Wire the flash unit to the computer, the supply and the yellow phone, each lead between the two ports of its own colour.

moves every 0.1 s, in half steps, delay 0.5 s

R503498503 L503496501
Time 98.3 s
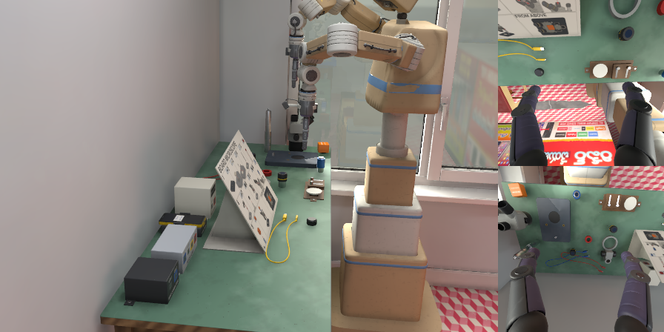C519 R547599801500600500487500401126t500426646i500574647e590521837 L552637718500600500513500599126t500575646i500426647e573544675

hold
R505502502
R505508502e494520496 Le501506502
R503512503e494528496 L503496503e501508502
R503516503e496530495 Le503510501
R503520503e496532495 Le503510501
R505524502e496536495 Le504512500
R505528502e496538495 Le504514500
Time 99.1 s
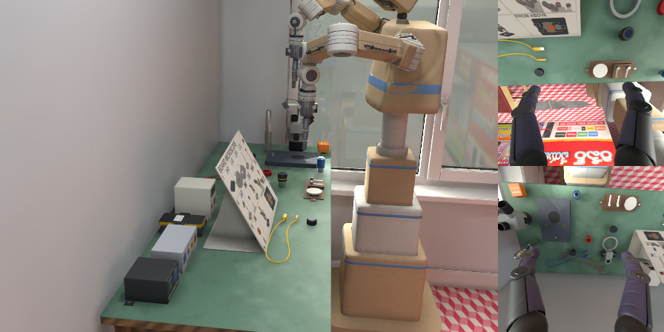C519 R547599801500600500487500401126t500426646i500574647e590521837 L551636718500600500513500599126t500575646i500426647e573544674

R503530503e496542495 Le504516500
R503534503e496546495 Le506518499
R505538502e496548495 Le507518501
R505540502e496548495 Le507518501
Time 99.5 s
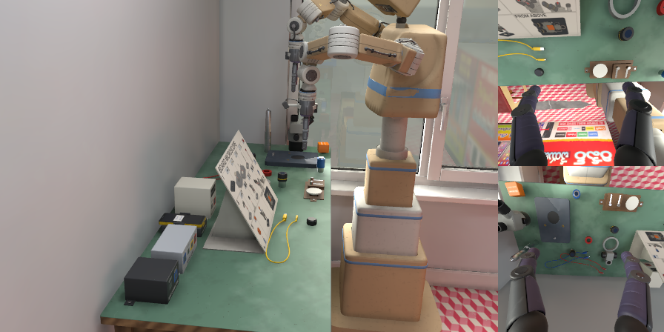C519 R547604801500600500487500401126t500426646i500574647e589527837 L552636718500600500513500599126t500575646i500426647e573546674

R504540505e495550498 Le505520502
R503542503e495550498 Le505522502
R503544503e495550498 Le505520502
R505544502e495550498 Le506520504
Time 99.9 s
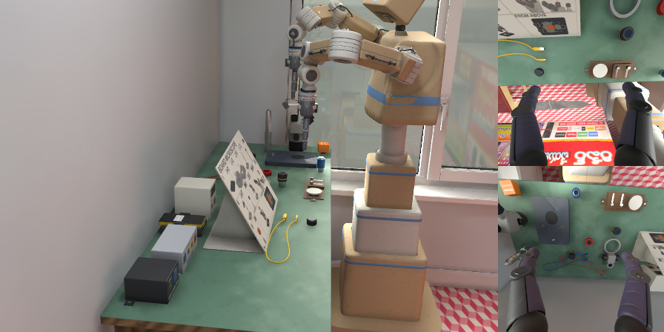C519 R547611801500600500487500401126t500426646i500574647e588535837 L552636718500600500513500599126t500575646i500426647e575549674

R505544502e495550498 Le506522504
R505542502e497548497 L503496501e506524504
R503542503e497546497 Le507520506
R503538503e497544497 Le508514508
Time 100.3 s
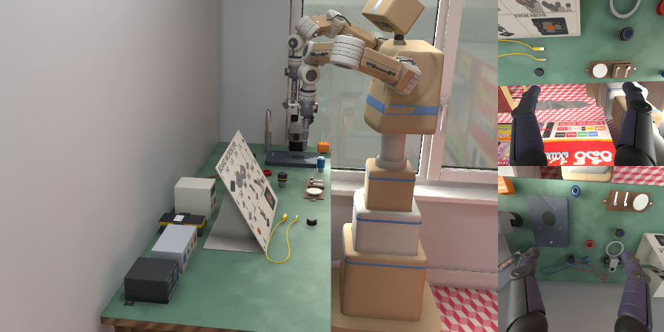C519 R547619801500600500487500401126t500426646i500574647e587545837 L552636718500600500513500599126t500575646i500426647e577553673

R503538503e497542497 Le510510509
R503536503e499540498 Le511510510
R505536502e499542498 L503498503e511512510
R503532503e498540496 Le511514510
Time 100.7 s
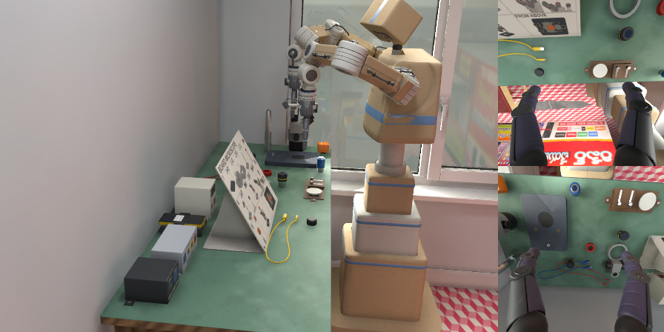C519 R547630801500600500487500401126t500426646i500574647e586555838 L552636718500600500513500599126t500575646i500426647e578557673

R503526503e500536496 Le511512510
R503526503e500534496 Le511512510
R505522502e498528496 L503498501e508508509
R503518503e499522498 Le504506509
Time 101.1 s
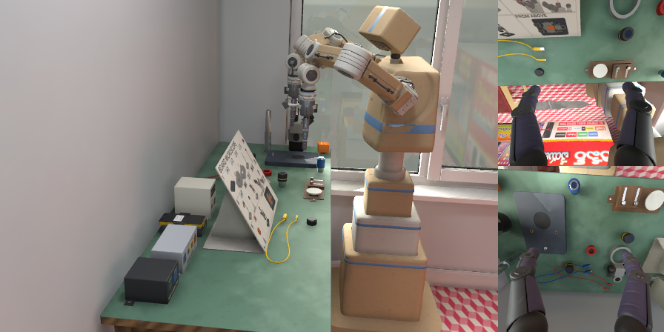C519 R547639801500600500487500401126t500426646i500574647e585563838 L552636718500600500513500599126t500575646i500426647e581560674

R503514501e499516498
R503510501e498514496 L503500503
R503504503e498510496
hold
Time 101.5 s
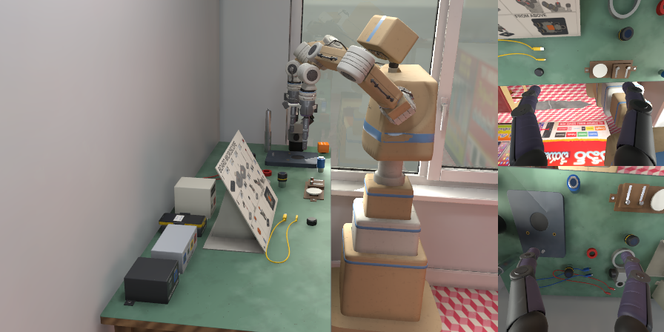C519 R547645801500600500487500401126t500426646i500574647e585571839 L552636718500600500513500599126t500575646i500426647e584562676

hold
hold
hold
B500501500
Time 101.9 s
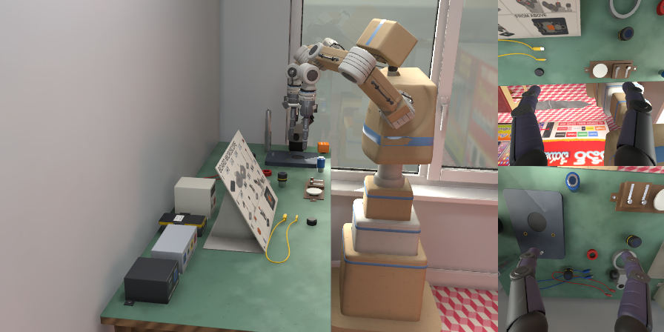C519 R547648801500600500487500401126t500426646i500574647e585574839 L552636718500600500513500599126t500575646i500426647e586563676

B502507502
B504517504
B507528506
B509538508
B511547510
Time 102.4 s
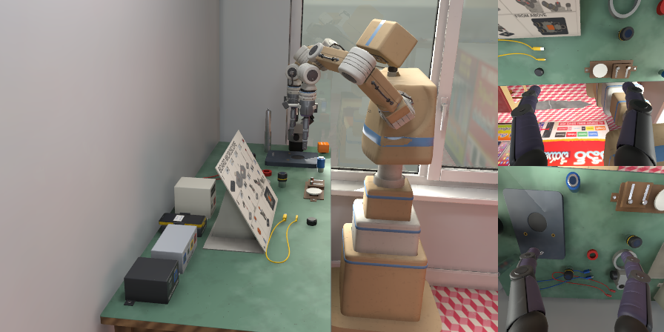C519 R547648801500600500487500401126t500426646i500574647e585574839 L552636718500600500513500599126t500575646i500426647e586564677

R503498497 B512553511
B514560513
L502498499 B515565514
B515567514
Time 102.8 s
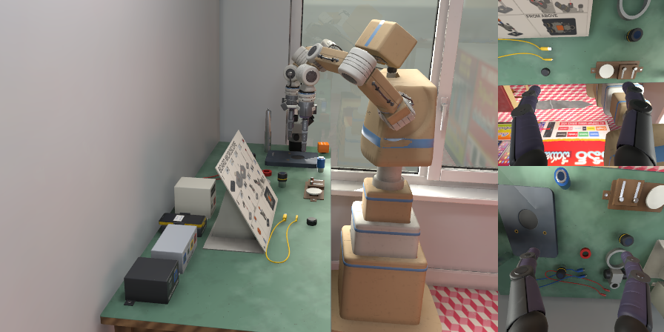C519 R544648792500600500489500401126t500426646i500574647e582574832 L550636709500600500511500599126t500575646i500426647e584564670

B515569515
B515567515
B515564514
B514561513
